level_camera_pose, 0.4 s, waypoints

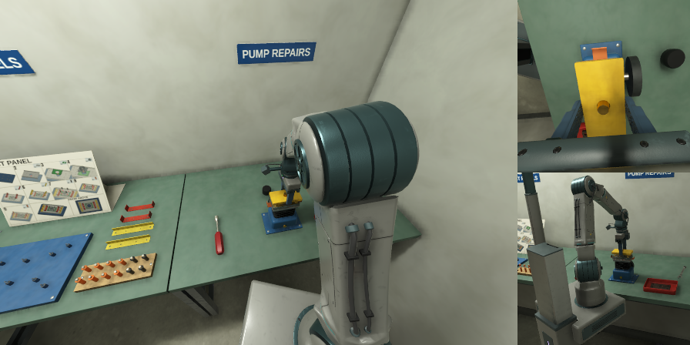R 110 535 442, 1 100 -1, -19 1 98, 58. Base. Head 11 43. Camera 724, 0 68 73, 100 0 0
R528634360501600499481501598058 B500500500 E500500

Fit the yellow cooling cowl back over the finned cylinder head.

R528635360501600499480501598053 B500500499 E499500
